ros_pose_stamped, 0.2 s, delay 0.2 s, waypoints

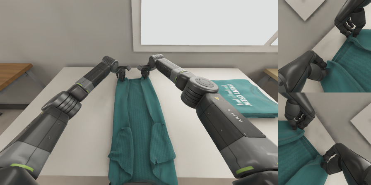R 731 -41 817, 0 0 -100, 88 47 0, 0, tips 15 37 123, 21 49 125, 7 46 125, -13 47 121, -28 49 110. L 708 124 817, -2 -1 -100, -98 21 2, 0, tips 14 -37 124, 20 -51 126, 2 -48 125, -13 -47 122, -28 -49 109. Base. Head 0 42. Camera 129 0 1310, 67 0 -75, 0 -100 0
right_pose: {position: {x: 0.7307, y: -0.0409, z: 0.8166}, orientation: {x: 0.517, y: 0.856, z: 0.000, w: 0.001}}
right_gripper: {position: 0.0000}
right_thumb: {thumb_x: 0.0146, thumb_y: 0.0368, thumb_z: 0.1234}
right_index: {index_x: 0.0214, index_y: 0.0488, index_z: 0.1251}
right_middle: {middle_x: 0.0072, middle_y: 0.0462, middle_z: 0.1247}
right_ring: {ring_x: -0.0129, ring_y: 0.0472, ring_z: 0.1211}
right_little: {little_x: -0.0279, little_y: 0.0490, little_z: 0.1095}
left_pose: {position: {x: 0.7075, y: 0.1245, z: 0.8167}, orientation: {x: 0.629, y: -0.778, z: -0.003, w: 0.009}}
left_gripper: {position: 0.0000}
left_thumb: {thumb_x: 0.0140, thumb_y: -0.0368, thumb_z: 0.1241}
left_index: {index_x: 0.0205, index_y: -0.0512, index_z: 0.1258}
left_middle: {middle_x: 0.0020, middle_y: -0.0482, middle_z: 0.1252}
left_ring: {ring_x: -0.0128, ring_y: -0.0471, ring_z: 0.1218}
left_little: {little_x: -0.0279, little_y: -0.0492, little_z: 0.1095}
base: {forward: 0.0000, left: 0.0000, turn_left: 0.000}
head: {pan: -0.002, tilt: 0.734}

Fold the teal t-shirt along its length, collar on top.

right_pose: {position: {x: 0.7301, y: -0.0413, z: 0.8131}, orientation: {x: 0.517, y: 0.856, z: 0.003, w: -0.001}}
right_thumb: {thumb_x: 0.0192, thumb_y: 0.0684, thumb_z: 0.1084}
right_index: {index_x: 0.0183, index_y: 0.0288, index_z: 0.1147}
right_middle: {middle_x: 0.0047, middle_y: 0.0372, middle_z: 0.1195}
right_little: {little_x: -0.0278, little_y: 0.0497, little_z: 0.1095}
left_pose: {position: {x: 0.7055, y: 0.1260, z: 0.8123}, orientation: {x: 0.627, y: -0.779, z: -0.008, w: 0.008}}
left_thumb: {thumb_x: 0.0192, thumb_y: -0.0701, thumb_z: 0.1075}
left_index: {index_x: 0.0193, index_y: -0.0306, index_z: 0.1160}
left_middle: {middle_x: 0.0044, middle_y: -0.0391, middle_z: 0.1201}
left_ring: {ring_x: -0.0128, ring_y: -0.0470, ring_z: 0.1218}
left_little: {little_x: -0.0278, little_y: -0.0492, little_z: 0.1095}
base: {forward: -0.0006, left: 0.0000, turn_left: 0.000}
